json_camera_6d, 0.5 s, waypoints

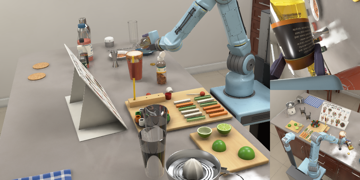R 71 -229 1822, -61 5 79, 29 94 17, 60. Base. Camera 714, -8 -90 -43
{"arm": {"position": [0.071, -0.229, 1.822], "rotation": [0.736, -0.332, 0.590, 0.292, 0.942, 0.165], "gripper": 0.060}, "base": [0.000, 0.000, 0.000]}

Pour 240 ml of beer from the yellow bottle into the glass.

{"arm": {"position": [0.071, -0.230, 1.822], "rotation": [0.736, -0.333, 0.590, 0.291, 0.942, 0.169], "gripper": 0.045}, "base": [0.000, -0.001, 0.000]}
